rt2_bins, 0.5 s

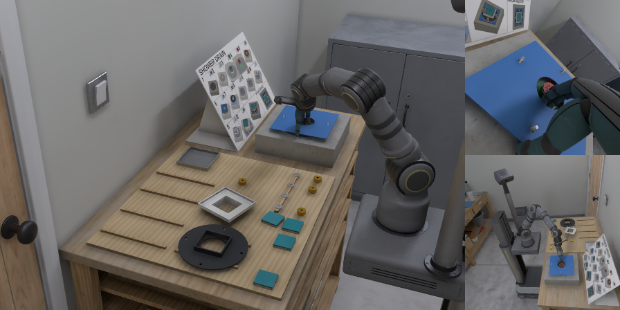R 418 -282 84, 6 2 -100, -1 -100 -3, 59, tips 13 3 104, 18 75 105, 4 76 105. Base. Camera 64 1361 947, 29 -81 -50, -94 -35 2

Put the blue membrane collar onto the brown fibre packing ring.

0 128 129 128 128 128 128 53 128 120 128 128 134 128 128 133 128 128 128 128
